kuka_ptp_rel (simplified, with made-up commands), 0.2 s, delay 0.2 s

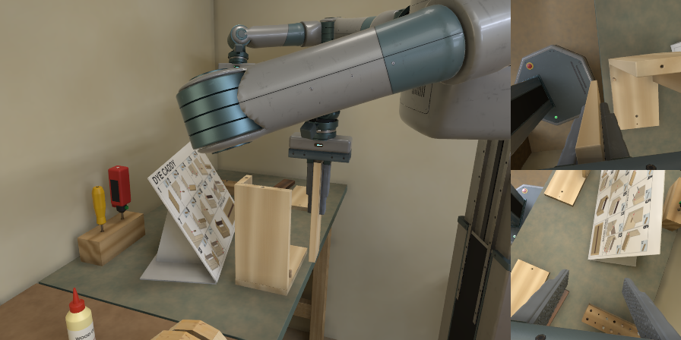R joints 100 73 -103 95 111 -79 -69, 556 -460 335, 1 34 -94, 100 -2 0, 82. L joints 74 14 -101 137 68 -91 20, 315 10 199, 0 -2 -100, 97 -25 0, 15. Torso joints 867. Base. Camera 395 825 538, 7 -95 -30, -100 -7 0

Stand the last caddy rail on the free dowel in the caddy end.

R: PTP_REL {A1 -0.01, A2 0.01, A3 0.00, A4 -0.05, A5 0.02, A6 0.00, A7 -0.06}
L: GRIP(0.0)
